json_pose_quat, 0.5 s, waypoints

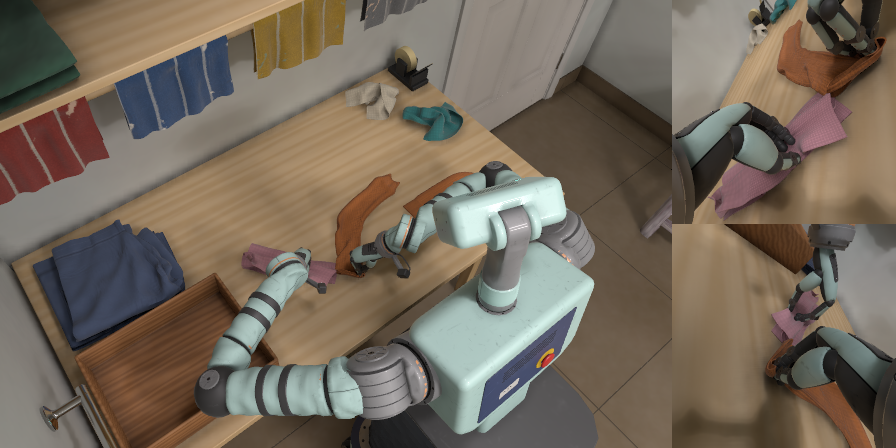R 391 14 819, 0 0 -100, 71 71 0, 0, tips 11 40 103, 19 40 105, 3 37 104. L 474 133 815, 1 -2 -100, -71 71 -2, 10, tips 12 -28 105, 18 -50 105, 4 -51 105. Base. Camera -114 496 2052, 44 -35 -83, -60 -80 2
{"right": {"position": [0.391, 0.014, 0.819], "rotation": [0.000, -0.384, -0.924, 0.000], "gripper": 0.000, "thumb": [0.011, 0.040, 0.103], "index": [0.019, 0.040, 0.105], "middle": [0.003, 0.037, 0.104]}, "left": {"position": [0.474, 0.133, 0.815], "rotation": [0.001, -0.382, 0.924, -0.011], "gripper": 0.010, "thumb": [0.012, -0.028, 0.105], "index": [0.018, -0.050, 0.105], "middle": [0.004, -0.051, 0.105]}, "base": [0.000, 0.000, 0.000]}

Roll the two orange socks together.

{"right": {"position": [0.391, 0.014, 0.818], "rotation": [0.000, -0.383, -0.924, 0.000], "gripper": 0.030, "thumb": [0.013, 0.016, 0.104], "index": [0.018, 0.063, 0.105], "middle": [0.003, 0.057, 0.105]}, "left": {"position": [0.475, 0.133, 0.814], "rotation": [0.001, -0.382, 0.924, -0.009], "gripper": 0.011, "index": [0.019, -0.052, 0.105], "middle": [0.003, -0.052, 0.106]}}
